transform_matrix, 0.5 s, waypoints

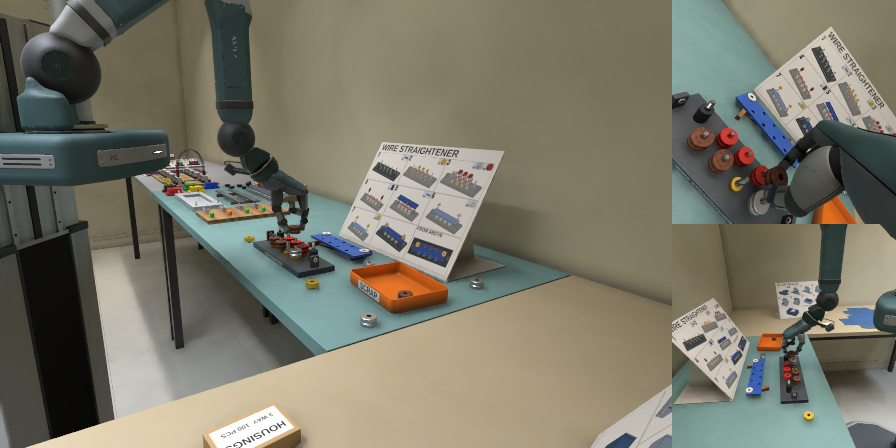R 394 239 91, 11 -5 -99, 74 68 5, 11, tips 16 30 124, 15 67 125, 7 45 63. Base. Camera 631 -688 331, -14 96 -24, 99 15 0
matrix: -0.667 0.736 0.113 0.394 0.736 0.675 -0.055 0.239 -0.117 0.047 -0.992 0.091; gripper: 0.011; thumb: 0.016 0.030 0.124; index: 0.015 0.067 0.125; middle: 0.007 0.045 0.063
base: 0.000 0.000 0.000

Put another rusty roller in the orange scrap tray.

matrix: -0.484 0.872 0.080 0.504 0.867 0.489 -0.093 0.178 -0.120 0.024 -0.993 0.092; gripper: 0.000; thumb: 0.016 0.042 0.120; index: 0.017 0.054 0.122; middle: 0.007 0.044 0.063
